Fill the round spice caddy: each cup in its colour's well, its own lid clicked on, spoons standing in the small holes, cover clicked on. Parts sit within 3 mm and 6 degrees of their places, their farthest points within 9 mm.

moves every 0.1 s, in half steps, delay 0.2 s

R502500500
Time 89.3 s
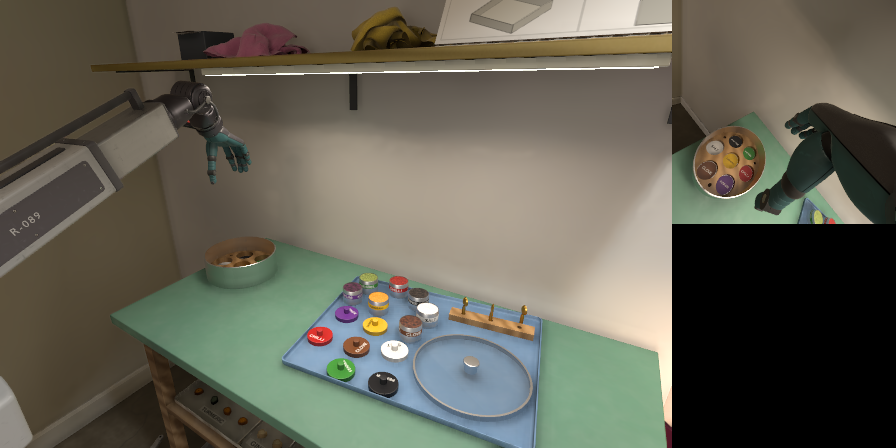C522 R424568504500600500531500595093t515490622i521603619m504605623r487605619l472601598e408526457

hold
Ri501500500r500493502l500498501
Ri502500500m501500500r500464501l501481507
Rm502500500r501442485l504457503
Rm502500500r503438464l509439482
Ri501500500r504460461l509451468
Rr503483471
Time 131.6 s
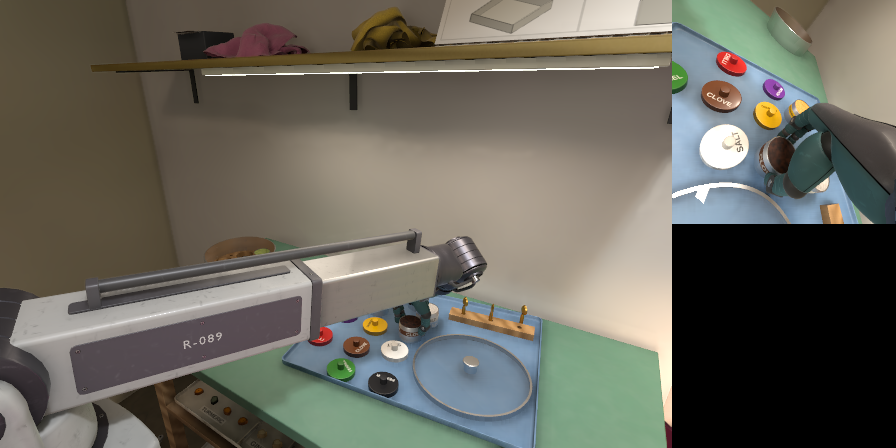C522 R537639435500600500441500581048t515513623i524577623m506576624r492531578l482532570e535586403

Rr500499496l502499496
Rt500518496i499488498m500488497r500499496l502500496
Rr500499496l501499496
R498500502r500499496l501499496
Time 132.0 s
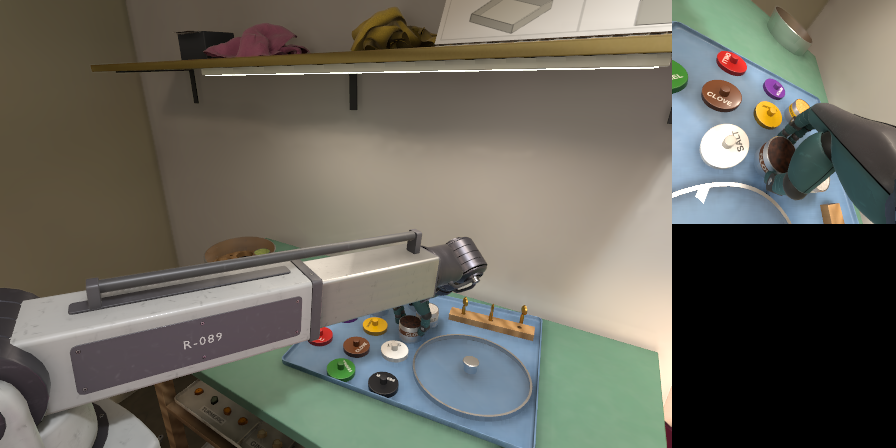C522 R537640435500600500441500581045t515515622i524575623m506575623r492530575l483531567e535586403

R497500504r500499496l500499496
hold
Rt501519496r500499496l500500498
Rr500499496l500501498
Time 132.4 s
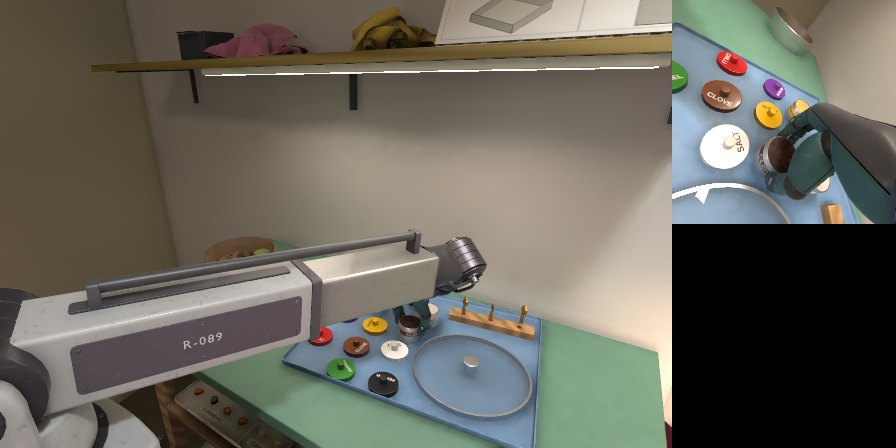C522 R537640435500600500441500581044t515515622i524574623m507574623r492529570l484530561e535586403

hold
R500488502t502519496r500500496l500501499
R498468502
R482442511
R453422526
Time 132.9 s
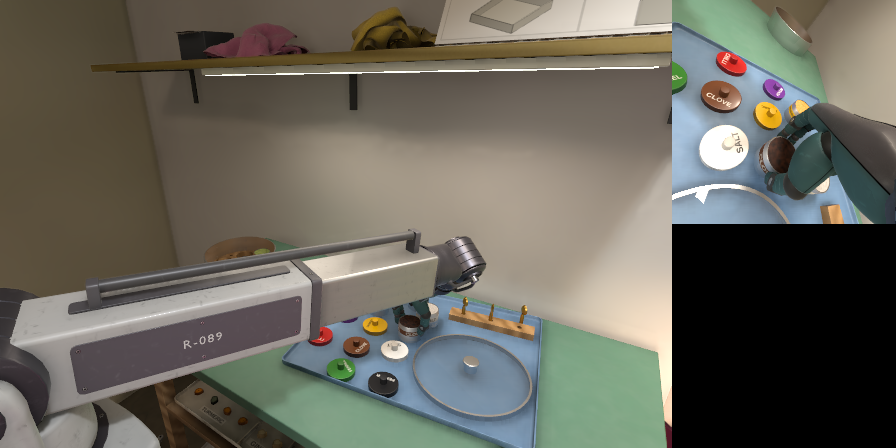C522 R537639435500600500441500581044t515515622i524574623m507574623r492528566l483531557e535586403

R421422547
R398444561
R382468569
R378484572
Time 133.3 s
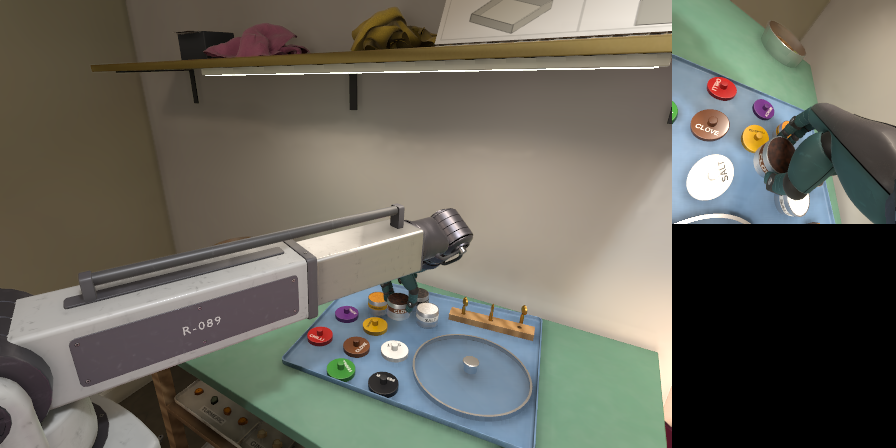C522 R531627438500600500441500581044t515514622i524574623m507574623r492528565l483531557e527574407

R376494571
R375498573
R375498573
R375498573
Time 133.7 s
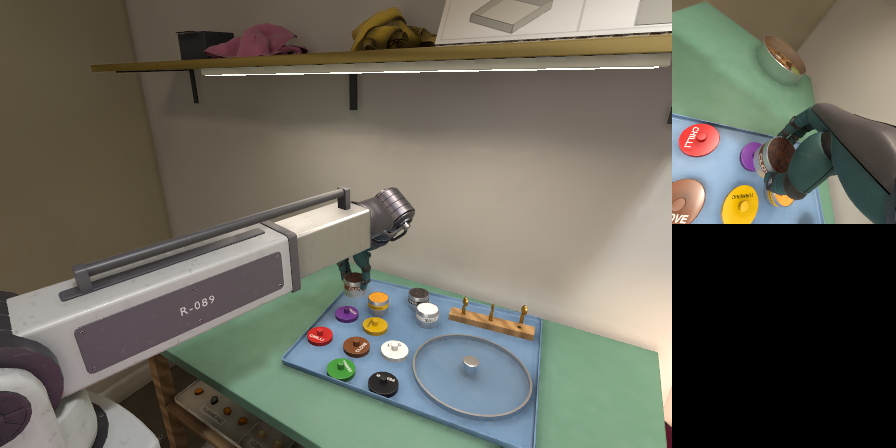C522 R503620454501600499441501581044t515514622i524574623m507574623r492528565l483531557e504570418

R375500573
R375500573
R375498573
R373498573
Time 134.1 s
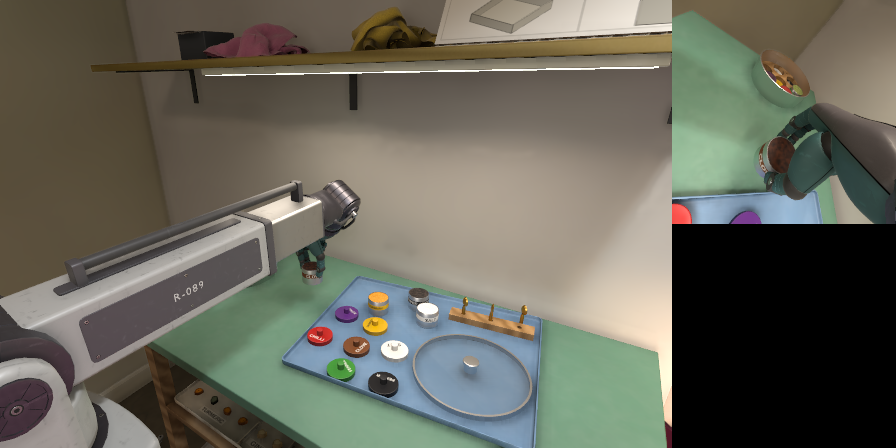C522 R477620469501600499441501581044t515514622i524574623m507574623r492528565l483531557e482569430

R375498573
R377500574
R375498573
R377498574
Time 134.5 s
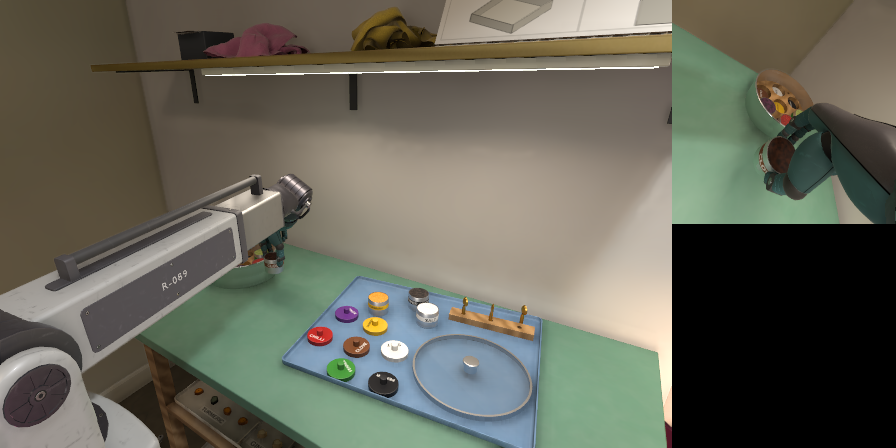C522 R455620482501600499441501581044t515514622i524574623m507574623r492528565l483531557e460569442

R377498574
R380500572
R396504561
R423508547
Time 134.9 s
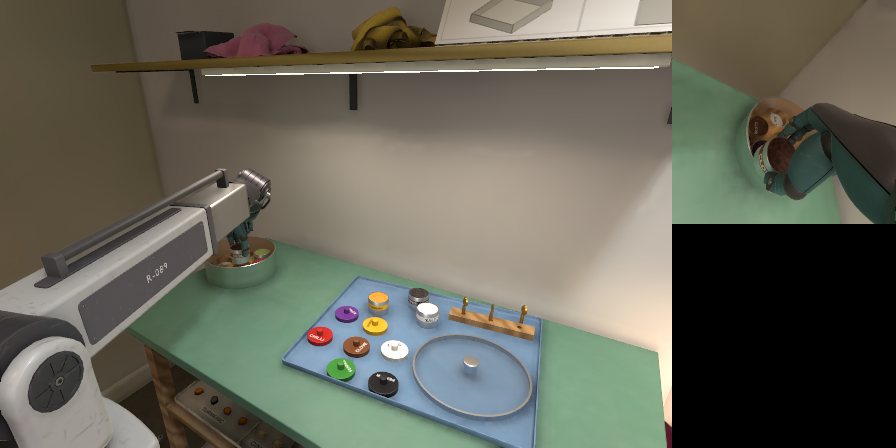C522 R429619497501600499441501581044t515514622i524574623m507574623r492528565l483531557e439569455

R454508528502500502500
R483504513
hold
hold
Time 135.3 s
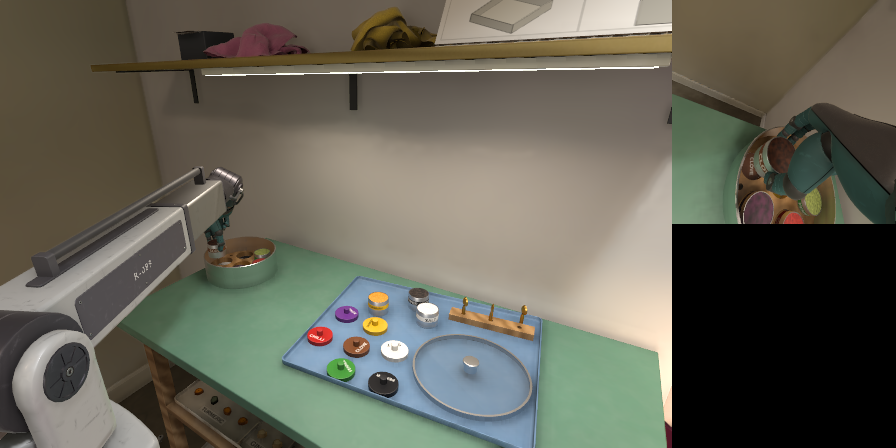C522 R408621509501600499441501581044t515514622i524574623m507574623r492528565l483531557e424570465

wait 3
R504500501
Rt500519496m500490498r500501498l501500500
R504498501
hold
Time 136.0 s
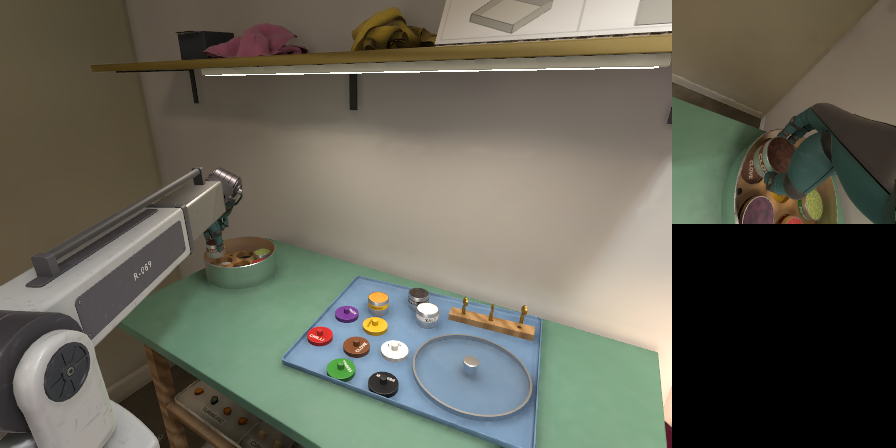C522 R408621509500600500441500581044t515514622i524574623m507574623r492528565l483531557e424570465

hold
R502524500
R504548503
R504560503
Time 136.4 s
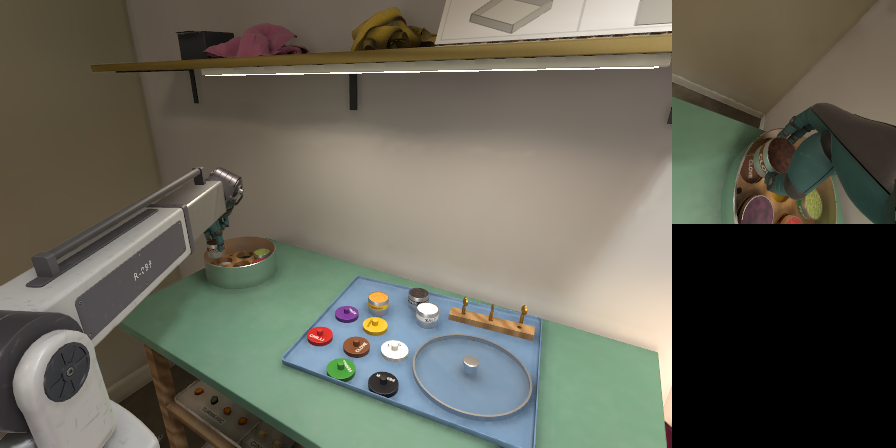C522 R408621509500600500441500581044t515514622i524574623m507574623r492529564l483531556e425570465

R502556500
R502544500
R502528500
R502518500
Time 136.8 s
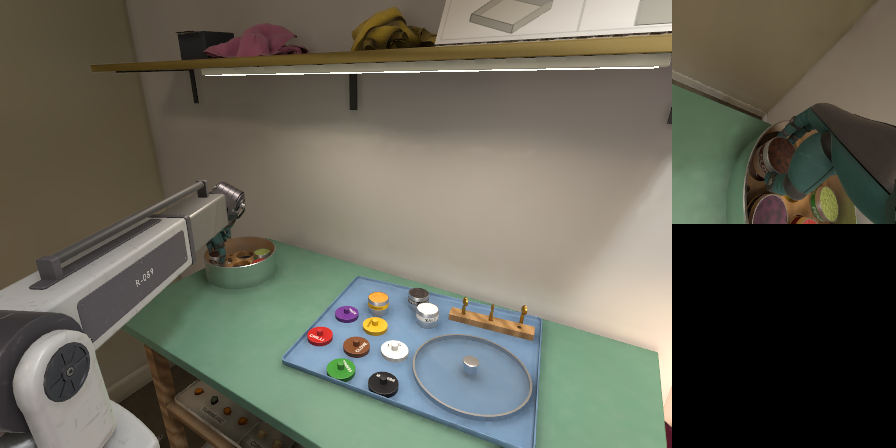C522 R408630510500600499441500581044t515514622i524574623m507574623r492529564l483531556e425579465

R502514500
R502516500
R502518500
Rt502519496
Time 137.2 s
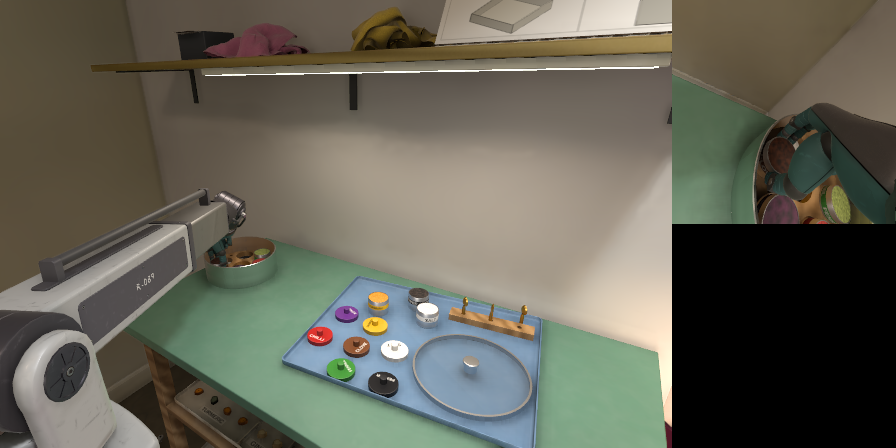C522 R408637510500600500441500581044t515514622i524574623m507574623r492529564l483531556e425584465

hold
R502498500
hold
R502500500t501515497i499492499m499492498
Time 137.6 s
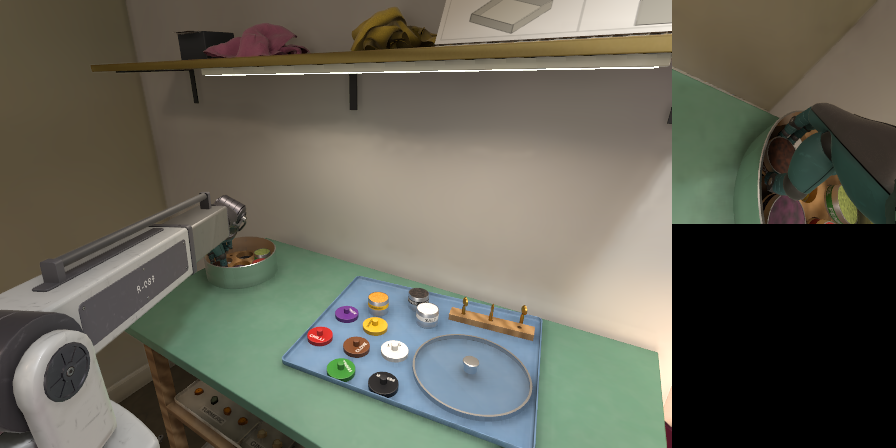C522 R408639510500600500441500581044t515514622i524574623m507574623r492529564l483531556e425586465

Rt500505500i500497500m500497500r500500499
R502502500t500499500i500501500m500501500r500500499
R502504500r499500500
Ri500501500m500501500r499500500
R502502500t500499500i500501500m500501500r500500499
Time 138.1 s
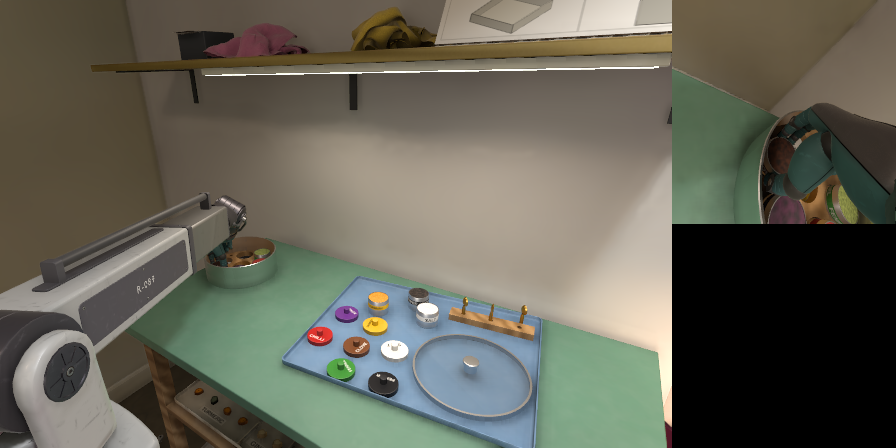C522 R408639510500600500441500581047t515513622i524575623m507575624r493529564l483531556e425586465

R502500500t500497500i500503500m500503500r500500499
R504478499t500493499i500508500m500509499r500500503l500499504
R511452496t500493499i499510500m500511499r499501507l499500505
R537432484t500496500r499501505l499501509
R570428472t500501500m500504500r499503506l500501506
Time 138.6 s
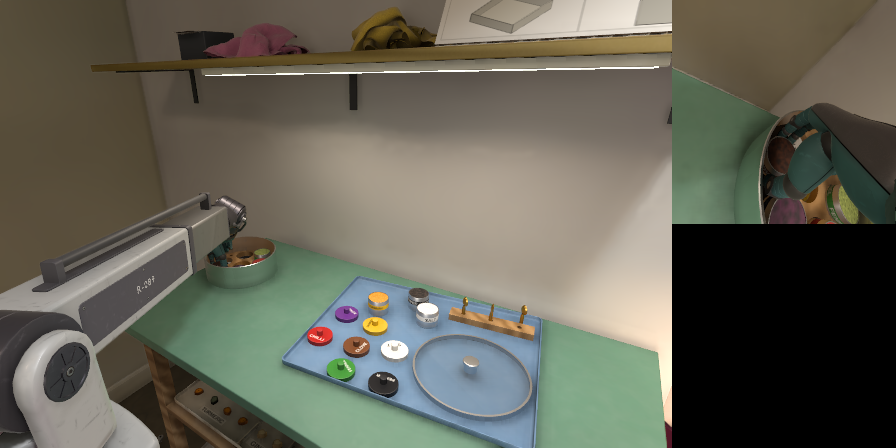C522 R408638510500600500441500581054t515510622i524579623m507579624r492529565l483531557e425585465

R599444459r500502505l500500506
R614470451r500501503l500500505
R623492449r500500503l500500504
R625504449
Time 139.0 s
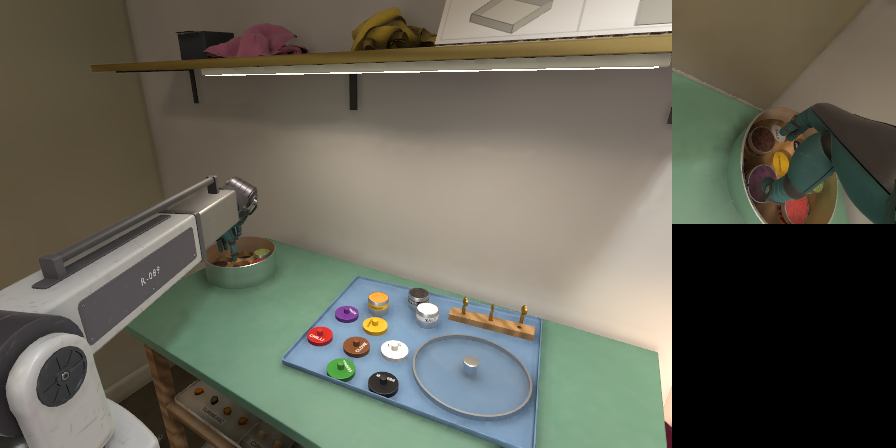C522 R421625504500600500441500581065t515507622i524587623m507588623r491531573l482531565e435574460

R625508449r500500502l500501502
R623510449l500501502
R623512449r500500501
R623512449l500501502
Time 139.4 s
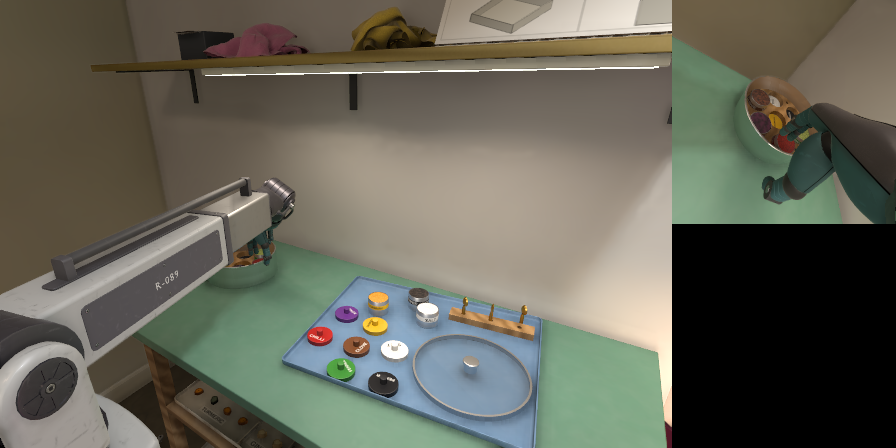C522 R446624493499600500441499581064t515508622i524587623m507588623r491531577l482531569e456574450

R625512449
R625512449
R622512451
R621510450
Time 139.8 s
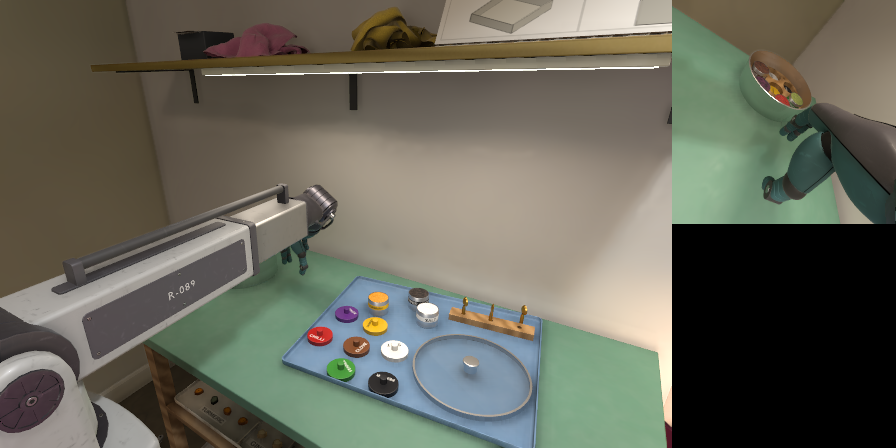C522 R471627482499600500441499581064t515508622i524587623m507588623r492531578l482532570e478575441

R623510449
R621512450
R618512452
R612512455
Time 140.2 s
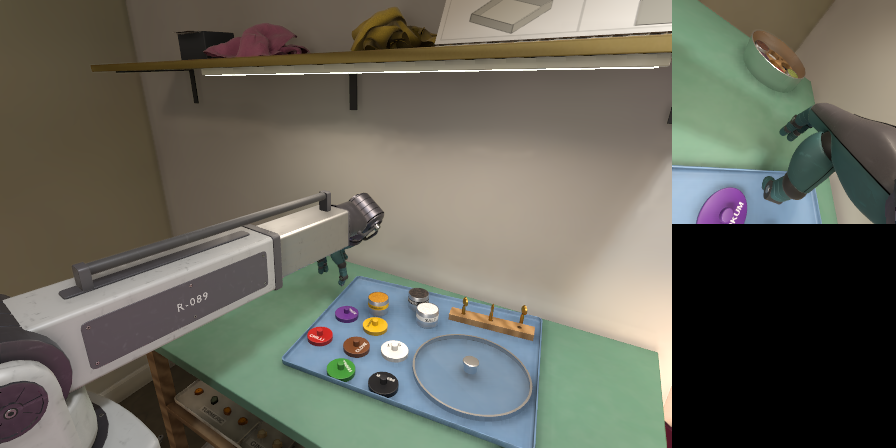C522 R496629472499600500441499581064t515508622i524587623m507588623r492531578l482532571e500577433

R586514464
R557514478
R528510489
hold
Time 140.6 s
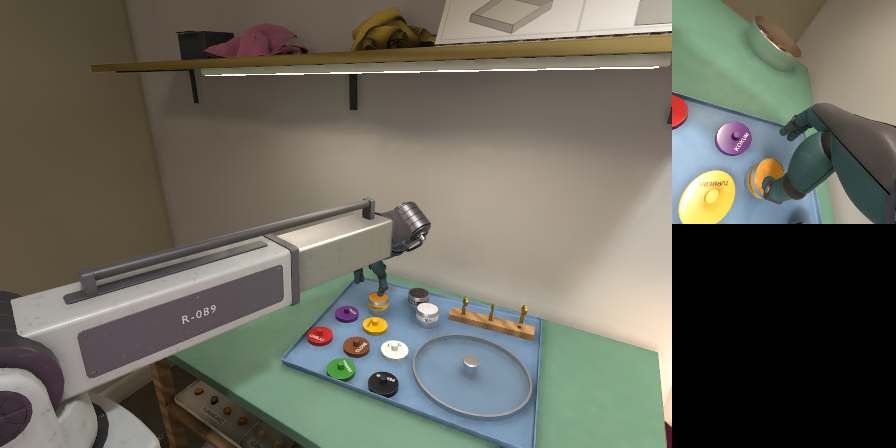C522 R517631463499600500441499581064t515508622i524587623m507588623r492531578l482532571e519580426

hold
hold
hold
hold
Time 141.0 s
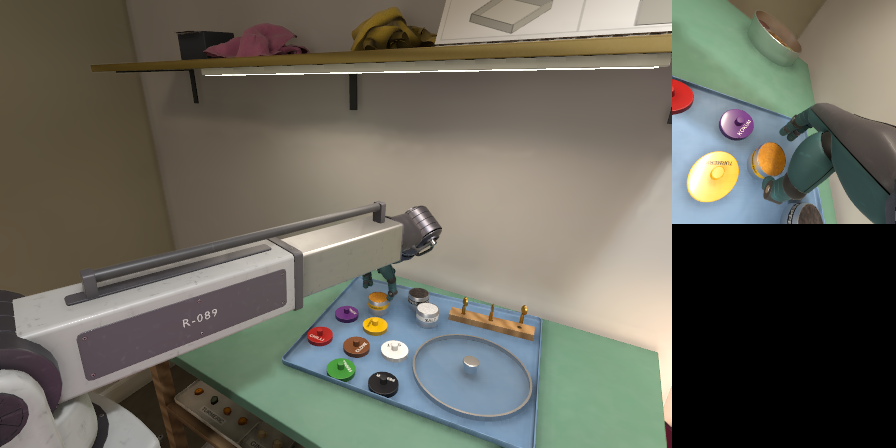C522 R522633461500600500441500581064t515508622i524587623m507588623r491531578l482532571e523581425

R498500502
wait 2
R500500502
hold
R500502502t500501500i500497500m500498500
R502518500t500504500i500494500m500495500
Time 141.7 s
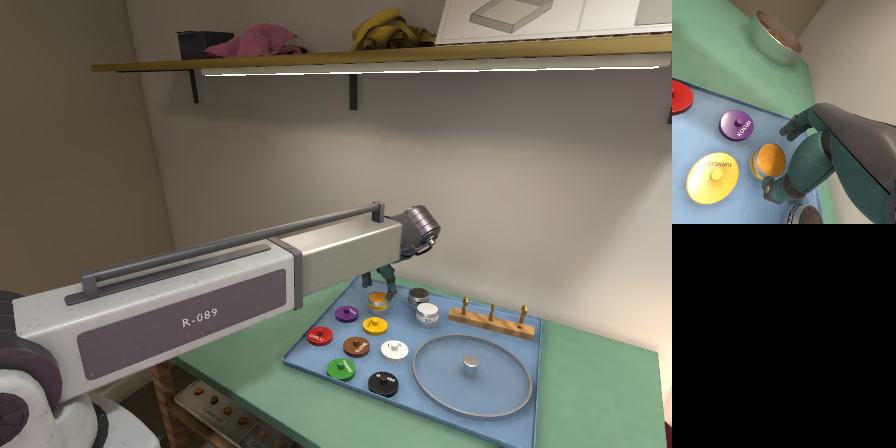C522 R522633461500600500441500581064t515508622i524587623m507588623r492531578l482532571e522581425

R502534500t500507500i500491500m500492500
R502534500t500510500i500490500m500490500
R500526500t500509500m500489500
R500514500t500495500i500495500m500494500
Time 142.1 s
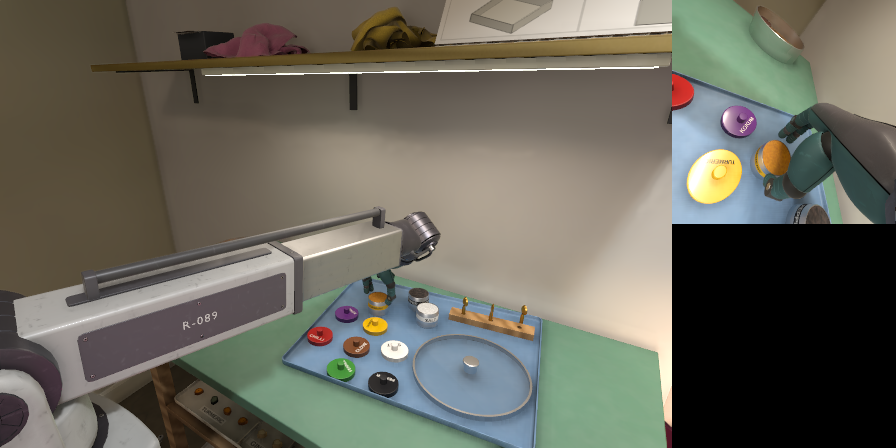C522 R522637461500600500441500581053t515512622i524580623m507582623r491531578l482532571e522584425

Rt500498500i500499500m500499499
Rt500507499i500496500m500496499r500499497l501500498
Rt501516498i499493499m499493498r500499496l502499496
Rt501517497i499491499m499491498r500499496
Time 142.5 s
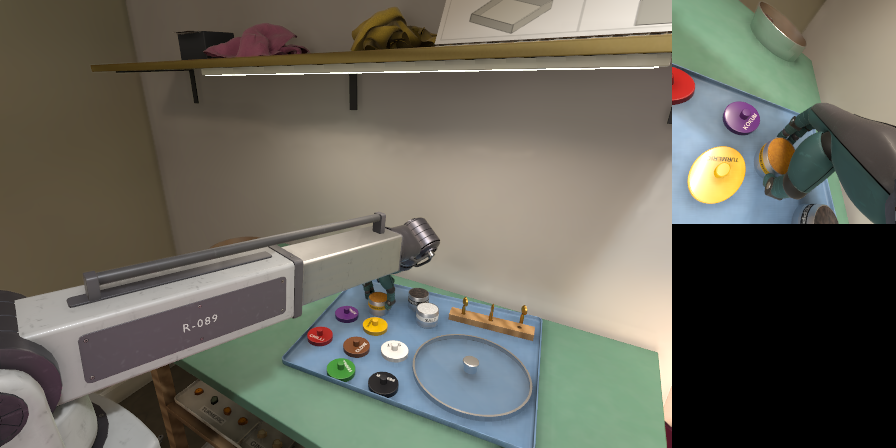C522 R522639461500600500441500581049t515512622i524575623m507576623r492531578l482532571e522586425

Rt501518496i499488498m499488497r500499496l502499496
R500498502t501518496m500487497r500499496l502499496
R500482502m500488497r500499496
R493458505r500499496l501499496
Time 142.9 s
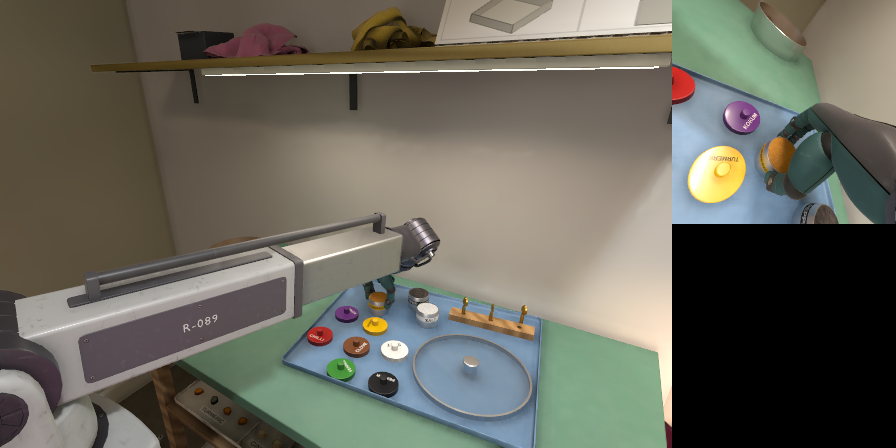C522 R522639461500600500441500581045t515515622i524575623m506575623r492530575l483531566e522586425

R473432517t501519496r500499496l501499496
R445416533
R414428552r500499496l500500498
R391450564
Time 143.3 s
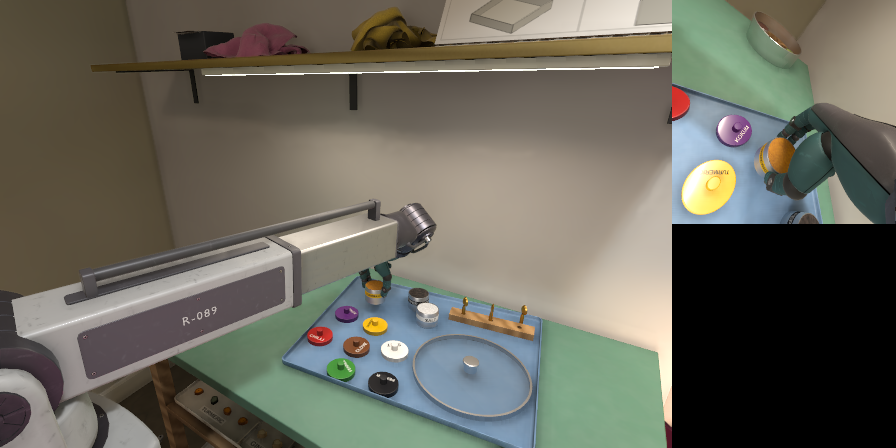C522 R520632462500600500441500581045t515514622i524574623m506575623r492529570l484530561e520580426

R382472571r500500496l500501499
R378484572
R377490576
R375492575r500500497l500501499
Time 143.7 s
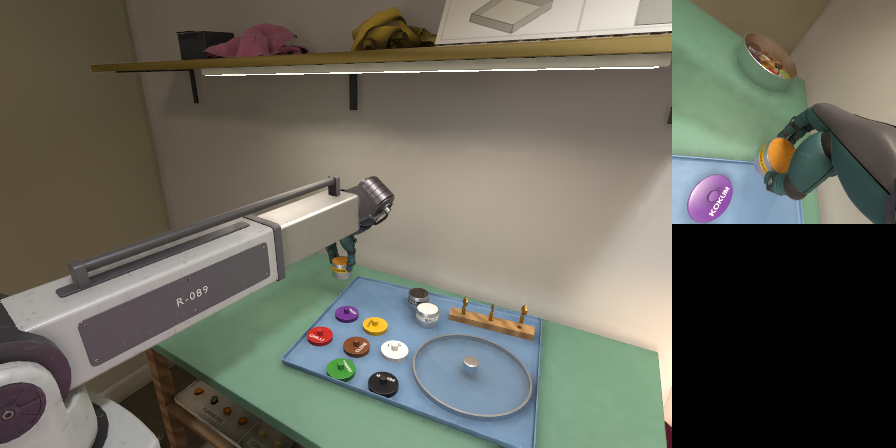C522 R496620476500600499441501581045t515514622i524574623m506574623r492528567l483530558e502570436

R377494574
R377494574
R377494574
R377494574
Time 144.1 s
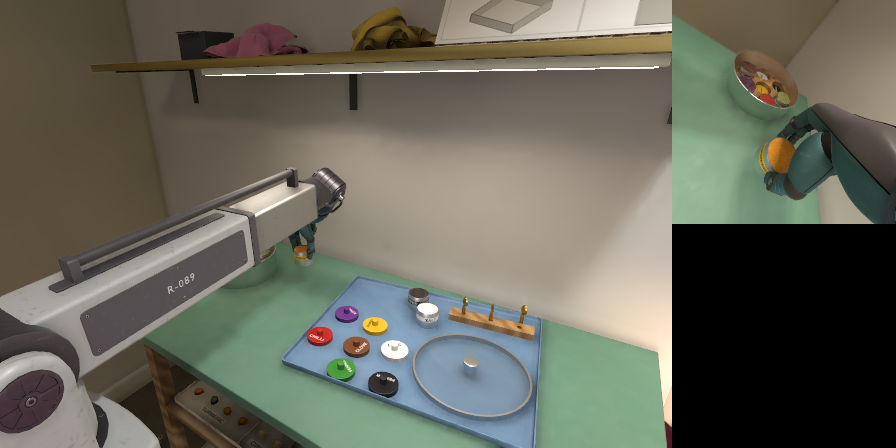C522 R474618489500600499441501581045t515514622i524574623m506574623r492528565l483531556e480568448

R377494574
R380496572
R382500572
R389506568
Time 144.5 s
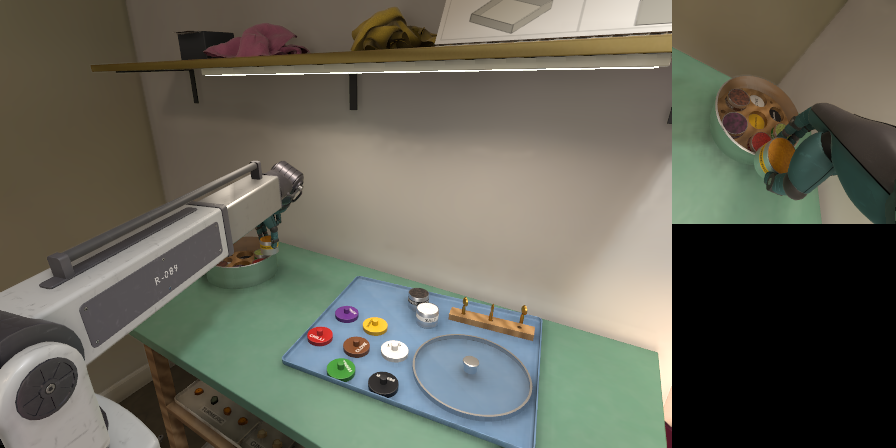C522 R448617505500600499441501581045t515514622i524574623m506574623r492528564l483531556e458567462

R416518552
R447526533
R477520514
hold
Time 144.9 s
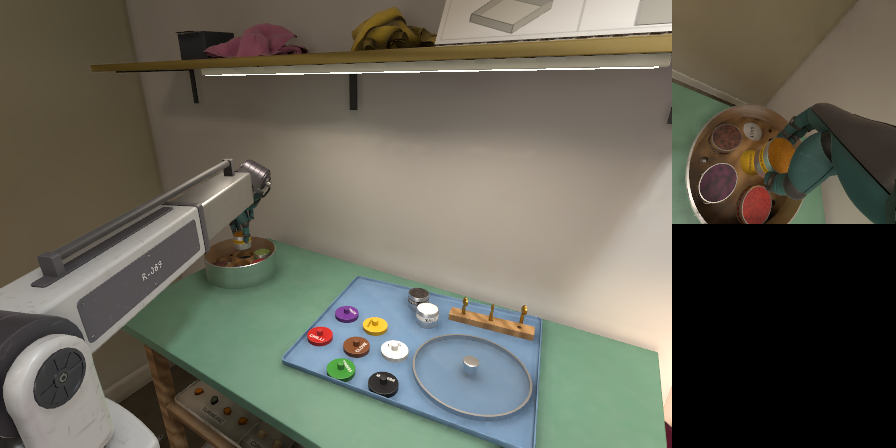C522 R424619519500600499441501581045t515514622i524574623m506574623r492528564l483531556e439568474

hold
hold
hold
hold
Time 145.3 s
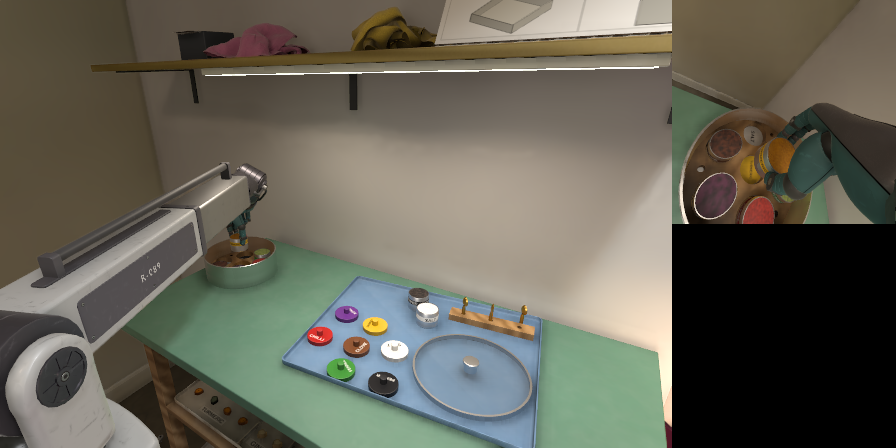C522 R422621520500600500441500581045t515514622i524574623m506574623r492528564l483531556e437570475

R504498501
hold
R504498499
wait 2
R502500500
